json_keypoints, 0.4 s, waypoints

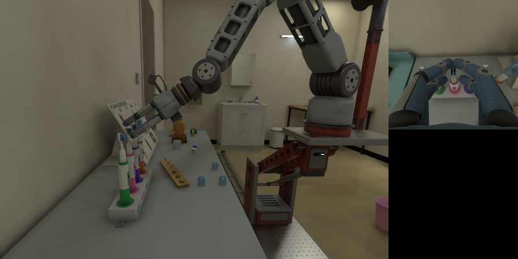R 437 -715 229, 0 -83 -56, -100 0 -1, 0, tips 19 -7 147, 18 7 146, -18 20 147, -18 -20 147. Camera 1013 -575 347, -98 6 -21, 5 100 2
{"arm": {"points": [437.1, -615.8, 296.3, 447.2, -715.3, 229.2, 427.2, -715.2, 229.0], "thumb": [18.6, -6.9, 146.6], "index": [18.4, 7.0, 146.4], "middle": [-18.4, 19.7, 146.6], "ring": [-18.4, -20.0, 146.6]}}

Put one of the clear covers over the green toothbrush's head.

{"arm": {"points": [436.6, -608.9, 301.7, 456.1, -708.4, 234.7, 417.5, -708.2, 234.3], "thumb": [18.6, -18.8, 147.1], "index": [18.4, 18.4, 147.0], "middle": [-18.4, 18.7, 146.6], "ring": [-18.4, -19.0, 146.6]}}
